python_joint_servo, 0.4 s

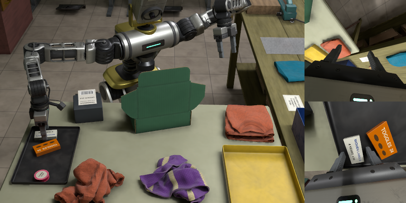R joints 77 111 -76 100 -85 91 -78, 241 -583 830, 0 0 -100, 92 -39 0, 63. L joints 150 69 -110 130 -68 94 -106, 332 255 1002, 34 -1 -94, -24 97 -9, 80. Torso joints 253. Base. Camera 1613 -892 1916, -71 42 -57, 51 86 0
right.servo_j([1.340, 1.945, -1.327, 1.737, -1.487, 1.586, -1.368])
right.gripper.move(0.063)
left.servo_j([2.623, 1.199, -1.923, 2.261, -1.186, 1.649, -1.848])
left.gripper.move(0.080)
torso.move(0.253)
base.move(0.000, 0.000, 0.000)

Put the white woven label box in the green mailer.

right.servo_j([1.329, 1.947, -1.358, 1.742, -1.490, 1.543, -1.368])
